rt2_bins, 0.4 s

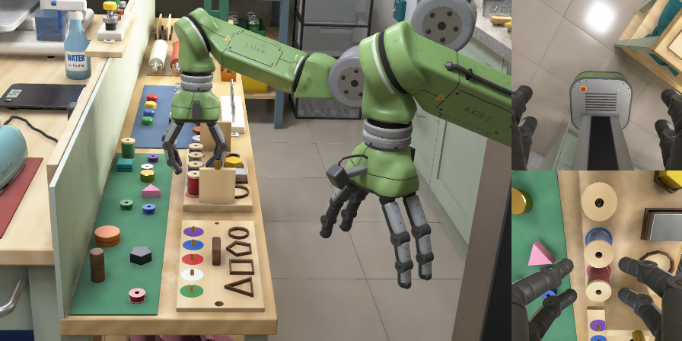R 336 -499 72, 7 8 -99, -86 51 -2, 45, tips 18 -31 146, 18 30 146, -18 31 147, -18 -30 147. L 387 38 162, 0 0 -100, 0 -100 0, 126, tips 18 74 147, 18 -74 147, -18 -74 147, -18 74 147. Base. Camera 1023 626 636, -55 -74 -40, -81 58 4

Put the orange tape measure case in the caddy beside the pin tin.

0 159 141 157 129 128 84 152 128 128 128 128 128 128 128 128 128 128 128 128 128 128 128 128 128 128 0 128 128 128 128 128 128 128 128 128 128 128 128 128 128 128
